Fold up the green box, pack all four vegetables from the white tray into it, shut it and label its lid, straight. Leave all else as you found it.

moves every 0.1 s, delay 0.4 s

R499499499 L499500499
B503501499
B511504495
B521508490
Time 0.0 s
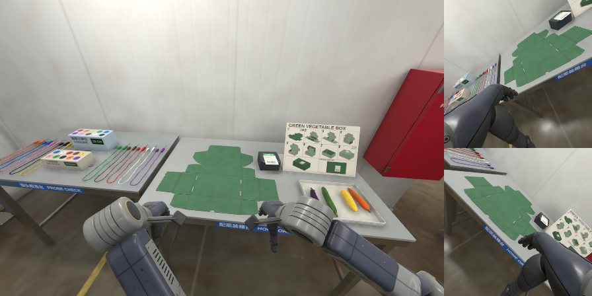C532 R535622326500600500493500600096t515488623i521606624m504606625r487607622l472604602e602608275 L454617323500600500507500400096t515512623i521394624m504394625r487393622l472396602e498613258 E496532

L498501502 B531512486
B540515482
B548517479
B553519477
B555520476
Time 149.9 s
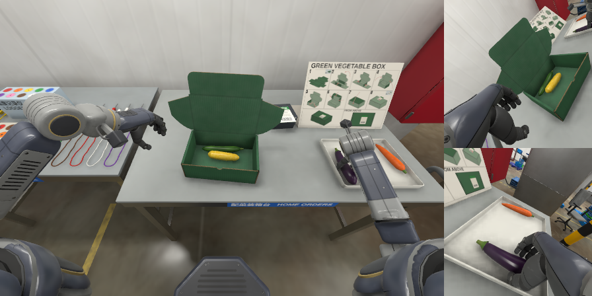C550 R625640341501598521600500496038t515520625i521573626m504573625r487574622l472577609e603611256 L448594339509598515447517417045t515483624i521423625m504424625r487423621l472421610e377581262 E500550

Rt501519496i500495498m500497499r501498499
R500497499t500516497r501496499
R500491499i499492498m500496499r501496499l500499500
R500480499
R500470499
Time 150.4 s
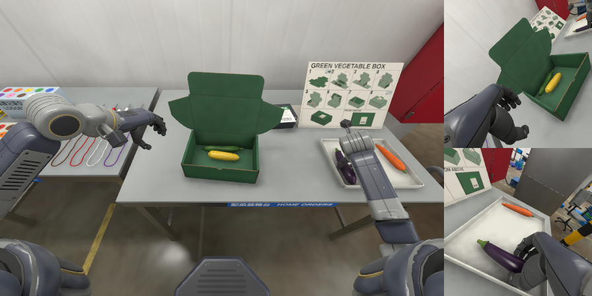C550 R625640341501598521600500496035t515520625i521569626m504571625r487569622l472570609e603611256 L448593339509598515447517417045t515483624i521423625m504424625r487423621l472421610e377581262 E500550

R500472499e509488507
R500485499
R500496499
hold
hold
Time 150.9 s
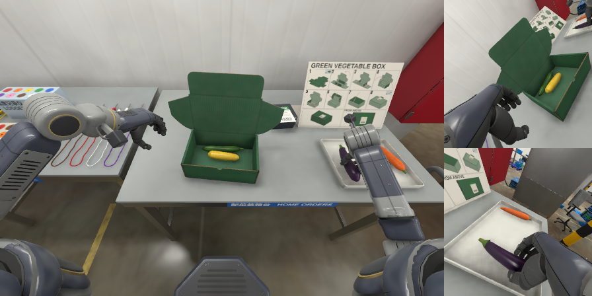C550 R625632341501598521600500496032t516523624i521570625m504570625r487569622l472567609e605608258 L448593338509598515447517417045t515483624i521423625m504424625r487423621l472421610e377581262 E500550

R494479499501498501500
R485461500502495503500t498514497i500492499
R470467501503489504500e505492507
R456483501503484504500e499501502
R452490501504483503500e495506500
R451491502505482503500e494506501
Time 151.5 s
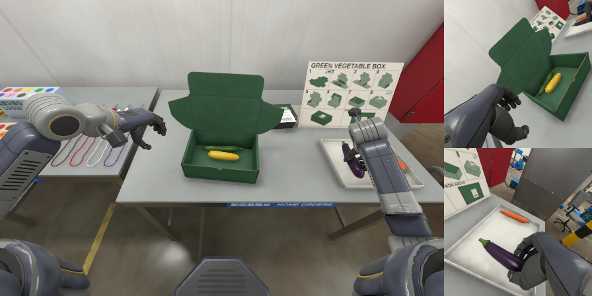C550 R624625341500598521600501496032t516523624i521570625m504570625r487569622l472567609e606606259 L448593338509598515447517417045t515483624i521423625m504424625r487423621l472421610e377581262 E500550

R451492502504482504500e494506503
R452492502504482504500e494505505
R452492502504482504500e494504506
R453492502504482504500e494504507
R453491502505483504500e494503509
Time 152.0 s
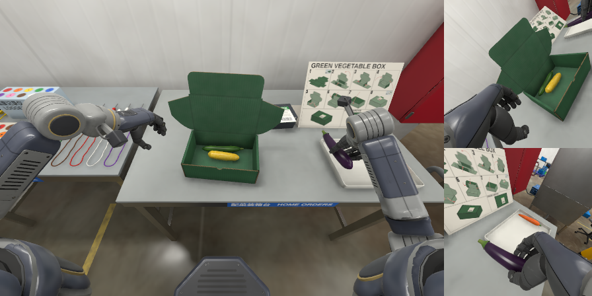C550 R602614343487596526597506524032t515523624i521569626m504570625r487569622l472567609e606606261 L448593338509598515447517417045t515483624i521423625m504424625r487423621l472421610e377581262 E500550

R452491502505483504500e494502511
R451491502504482504500e493501513
R451492502504482503500e492499514
R450495502502482501500e492497518
R448497500501482499500e490494524
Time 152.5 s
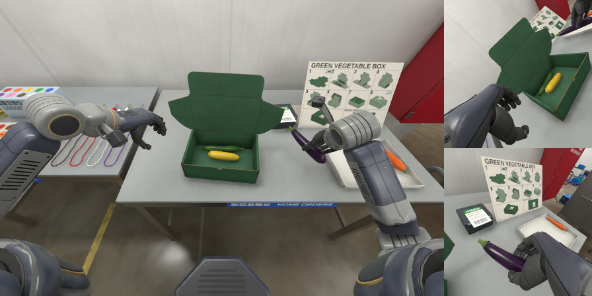C550 R575610345472592527583509556032t515523624i521569626m504570625r487569622l472567609e603608265 L448593338509598515447517417045t515483624i521423625m504424625r487423621l472421610e377581262 E500550

R448500499499482497500e489491528
R449503498497483495500e487488531
R451505497496483494500e483487532
R451505496496483493500e480486532
R451505497496484493500e477485532
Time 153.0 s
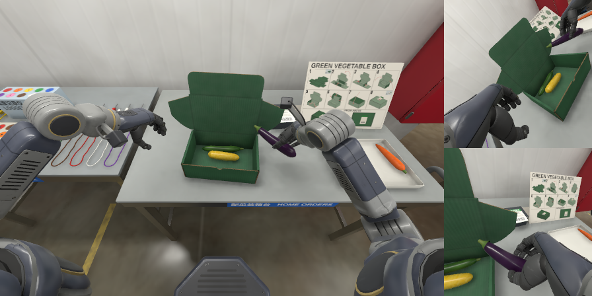C550 R549607347462590520561508579032t515523624i521569626m504570625r487569622l472567609e599606274 L448593339509598515447517417045t515483624i521423625m504424625r487423621l472421610e377581262 E500550

R451506497496484494500e474486530
R454512497496485495500e473491524
R460520497495486495500e476497516
R474531498495491497500e484506504
R489539499495496500500e495514493
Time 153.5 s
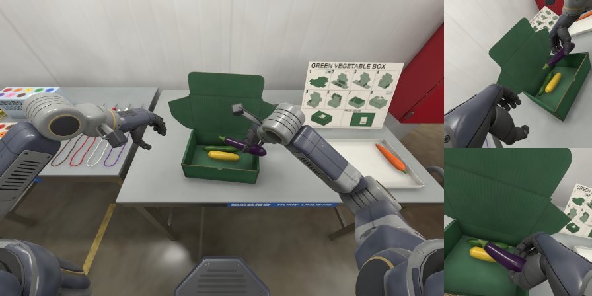C550 R522610345468595502534509594032t515523624i521569626m504570625r487569622l472567609e589599292 L448594338509598515447517417045t515483624i521423625m504424625r487423621l472421610e377581262 E500550

R498540500496499501500e500517488
R502536500497500501500e501516487
R502529499e501513489
R501522499e501509491
R500512499
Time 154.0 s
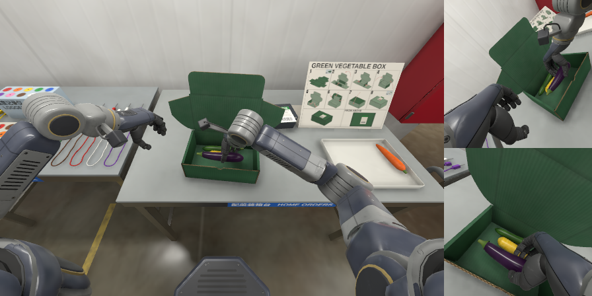C550 R501624344478596486512517598032t515523624i521569626m504570625r487569622l472567609e579599298 L448593338509598515447517417045t515483624i521423625m504424625r487423621l472421610e377581262 E500550

R501503500500501500500
R501500499
hold
Rt499511498i500495499m500498500r500497499
Rt500504500i500498500m500499500r500499500
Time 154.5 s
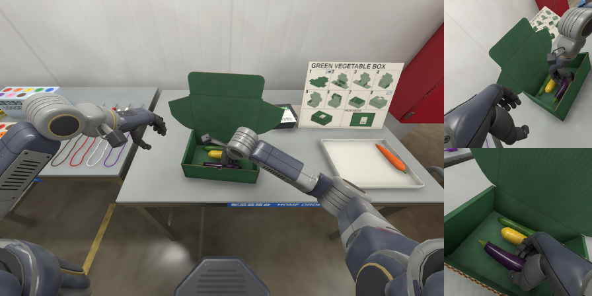C550 R501639344477596483511520597032t515523624i521569626m504570625r487569622l472567609e579605293 L448593338509598515447517417045t515483624i521423625m504424625r487423621l472421610e377581262 E500550

Rt500499500i500501500m500501500r500501500l500501500
Rt500498500i500502500m500502500r500502500l500503500
Rt500497500i500504500m500504500r500504500l500504500
Rt500496500i500505500m500505500r500505500l500505500
Rt500498500i500505500m500505500r500505500l500508500
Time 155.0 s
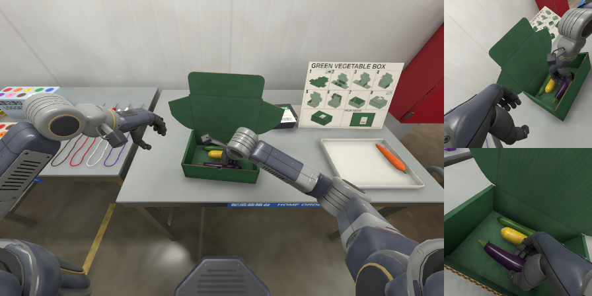C550 R501639344477596483512520597032t515522625i521569626m504570625r487569622l472567609e579605293 L448594338509598515447517417045t515483624i521423625m504424625r487423621l472421610e377581262 E500550

Ri500502500m500504500
Rm500503500
hold
R501497499r500500499
R501485499
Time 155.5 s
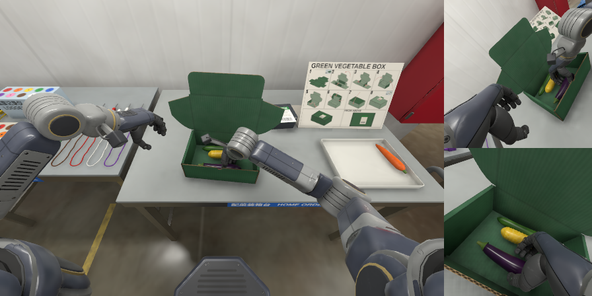C550 R501639344477596483512520597042t515518625i521575626m504575625r487575622l473574609e579605293 L448594338509598515447517417045t515483624i521423625m504424625r487423621l472421610e377581262 E500550

R501470500m501500500
R501458500m500498500
R503453499e499477518
R517459499500502500500e508480511
R532469499501505499500m500499500e517488500
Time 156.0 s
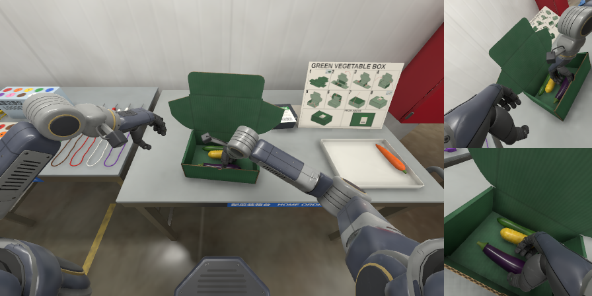C550 R501636344477596483512521597044t515518625i521575626m504578625r487576621l473578609e579604294 L448594338509598515447517417045t515483624i521423625m504424625r487423621l472421610e377581262 E500550

R544483499501508499500e524498488
R550495499501509500500e528505479
R552501499501509499500e529508475
R552501499501509499500e526507474
R552501499501510499500e524506473
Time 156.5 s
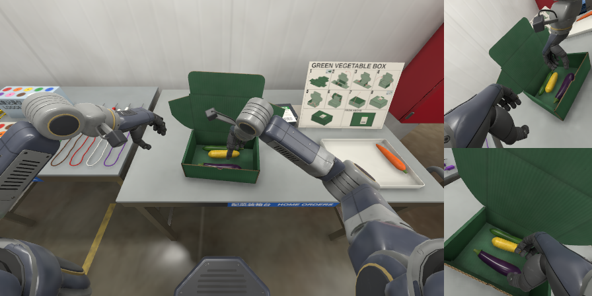C550 R509615344477596484516520597043t515518625i521575626m504576625r487576621l473578609e582595299 L448593338509598515447517417045t515483624i521423625m504424625r487423621l472421610e377581262 E500550

R552501499501510499500e522506472
R552501498501509499500e519505472
R552501499501510499500e517504472
R551501499501510498500e515503473
R551501499501510498500e513503475
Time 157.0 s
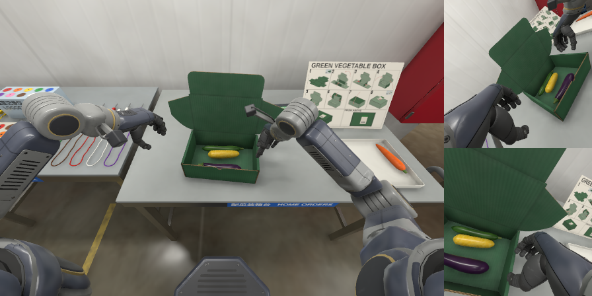C550 R536614344475597491533517593043t515518625i521575626m504575625r487576621l473578609e597599285 L448593338509598515447517417045t515483624i521423625m504424625r487423621l472421610e377581262 E500550

R551501499501510499500e511502476
R551501499501510499500e509501477
R551501498501510499500e508501478
R551501498501510499500e507500481
R551501499501510498500e506499483
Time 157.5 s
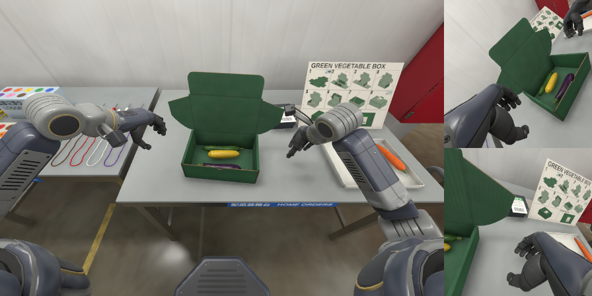C550 R565615344476597497550515585043t515518625i521575626m504575625r487576621l473578609e606601269 L448593338509598515447517417045t515483624i521423625m504424625r487423621l472421610e377581262 E500550

R551500499501510498500e506498485
R551500499501510499500e506497487
R551501499502510499500e505497489
R551501499502510498500e504496492
R551500499501510498500e505495495
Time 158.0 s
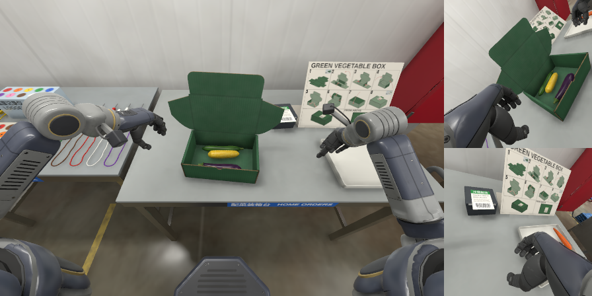C550 R593616343478598503566513574043t515518625i521575626m504575625r487576621l473578609e610602258 L448593339509598515447517417045t515483624i521423625m504424625r487423621l472421610e377581262 E500550

R551500499501510499500e505493497
R551501499501510499500e505493498
R550501499502510498500e505492500
R550501499502510498500e505491502
R551500498501510499500e505489505
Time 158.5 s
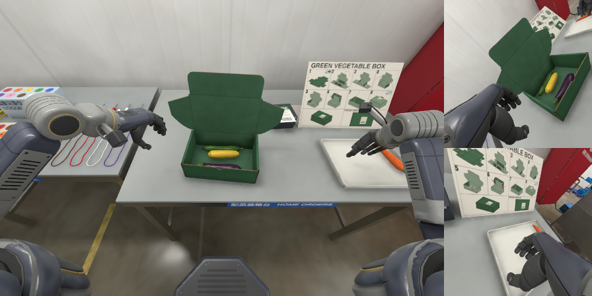C550 R619616343481598509578510562043t515518625i521575626m504575625r487576621l473578609e613600252 L448593339509598515447517417045t515483624i521423625m504424625r487423621l472421610e377581262 E500550

R550501498501510499500e505488507
R550501499502510498500e505488509
R550500500502509498500e505486512
R550500500501509498500e505482516
R550500500501510498500e504479519
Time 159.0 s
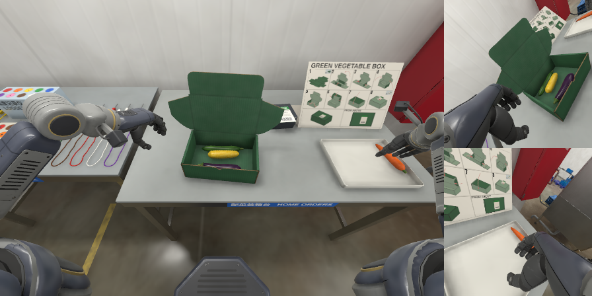C550 R651617343485598514589507545043t515518625i521575626m504575625r487576621l473578609e616595252 L448593339509598515447517417045t515483624i521423625m504424625r487423621l472421610e377581262 E500550

R549501499501510499500e502477523
R545501500501508499500e499475526
R528499500501505498500
R509498500
hold
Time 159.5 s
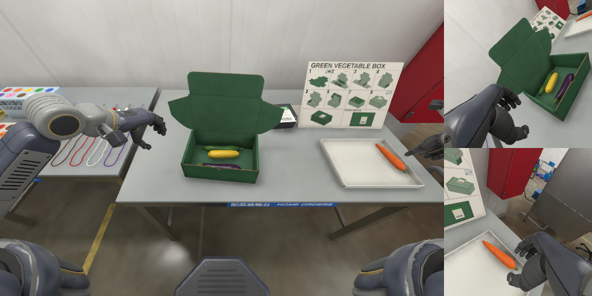C550 R679618342490598518596505528043t515518625i521575626m504575625r487576621l473578609e618585260 L448593339509598515447517417045t515483624i521423625m504424625r487423621l472421610e377581262 E500550

hold
hold
hold
hold
R498499499
